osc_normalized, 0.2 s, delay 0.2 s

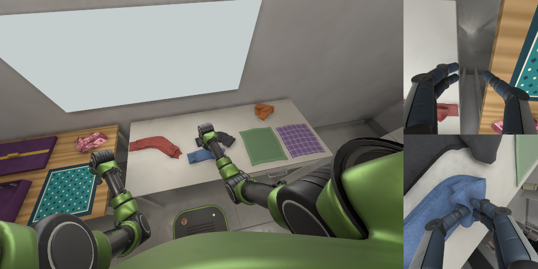R 498 -182 839, -28 -51 -81, -39 -71 58, 1, tips 0 -11 145, 12 6 147, -12 7 148. L 439 455 882, 0 0 -100, 3 100 0, 42, tips 0 30 145, 12 -29 147, -12 -29 147. Base. Head -11 57. Camera 102 -12 1701, 53 -10 -84, -19 -98 0

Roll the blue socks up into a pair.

[0.000, 0.000, 0.000, 0.000, 0.000, 0.000, 0.63, 0.000, -0.044, 0.007, 0.000, 0.048, 0.002, 0.000, 0.045, 0.000, 0.000, 0.000, 0.000, 0.000, 0.000, 0.000, 0.33, 0.000, 0.000, 0.000, 0.000, 0.000, 0.000, 0.000, 0.000, 0.000, 0.000, 0.000, 0.000, 0.000, 0.000]
